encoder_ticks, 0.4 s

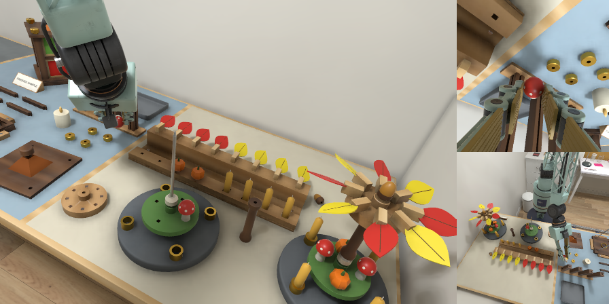R joints -12 35 122 137 23 22, 834 272 89, 55 40 -73, -60 80 -1, 30. Torso joints 18. Camera 303 -232 512, 77 26 -58, 42 -90 15
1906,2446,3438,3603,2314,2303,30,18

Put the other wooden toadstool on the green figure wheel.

1960,2424,3410,3184,2320,2576,20,18
